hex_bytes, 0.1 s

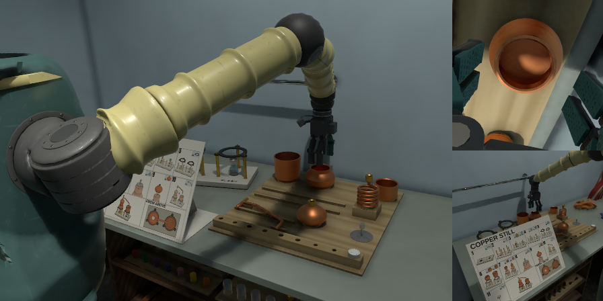R 304 521 1310, 0 100 -1, 55 1 84, 92. Camera 1397, -2 34 94, 100 6 0

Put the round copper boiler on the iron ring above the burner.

7FF7F58758008008002D7
